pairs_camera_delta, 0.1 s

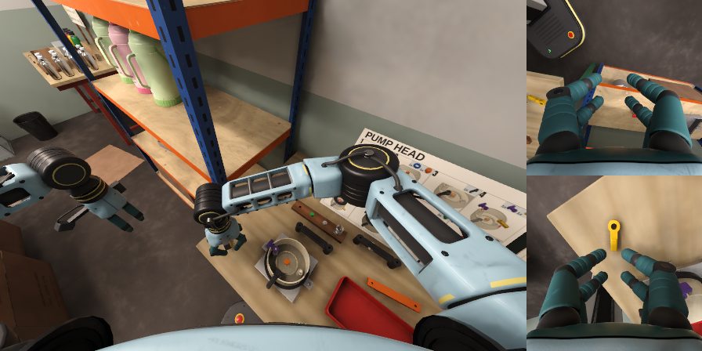R -104 207 534, 2 67 74, 91 -31 26, 19, tips 19 -18 131, 19 17 131, -19 18 131, -19 -18 131. L -385 125 508, 0 63 77, -87 -38 31, 32, tips 19 24 131, 19 -24 131, -19 -24 131, -19 24 131. Base. Camera 598, 0 -64 -77

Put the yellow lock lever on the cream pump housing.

R: position x=+0 y=+7 z=+9 rotation rx=+0.0 ry=+0.0 rz=+0.0 grip=+1 thumb thumb_x=+0 thumb_y=+0 thumb_z=+1 index index_x=+0 index_y=+1 index_z=+1 middle middle_x=+0 middle_y=+1 middle_z=+0 ring ring_x=+0 ring_y=+0 ring_z=+0 | L: position x=+0 y=+0 z=+0 grip=-1 thumb thumb_x=+0 thumb_y=+0 thumb_z=+0 index index_x=+0 index_y=+0 index_z=+0 middle middle_x=+0 middle_y=+0 middle_z=+0 ring ring_x=+0 ring_y=+0 ring_z=+0 | base forward=+0 left=+0 turn_left=+0.0
